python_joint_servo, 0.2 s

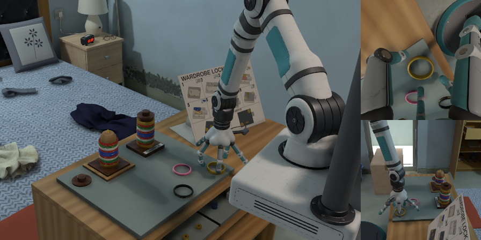R joints 32 45 118 1 17 -121, 430 -233 55, 0 0 -100, 4 100 0, 93, tips 0 -55 146, 112 -36 130, 32 44 147, -32 43 147, -112 -36 129. Torso joints 771. Base. Camera -166 942 908, 49 -74 -47, -82 -57 5
arm.servo_j([0.564, 0.785, 2.051, 0.010, 0.304, -2.106])
arm.gripper.move(0.093)
arm.move_thumb(0.000, -0.055, 0.146)
arm.move_index(0.112, -0.036, 0.130)
arm.move_middle(0.032, 0.044, 0.147)
arm.move_ring(-0.032, 0.043, 0.147)
arm.move_little(-0.112, -0.036, 0.129)
torso.move(0.771)
base.move(0.000, 0.000, 0.000)

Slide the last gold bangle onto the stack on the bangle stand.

arm.servo_j([0.563, 0.832, 2.028, 0.010, 0.280, -2.106])
arm.gripper.move(0.081)
arm.move_thumb(0.000, -0.048, 0.146)
arm.move_index(0.113, -0.037, 0.129)
arm.move_middle(0.028, 0.038, 0.147)
arm.move_ring(-0.027, 0.037, 0.147)
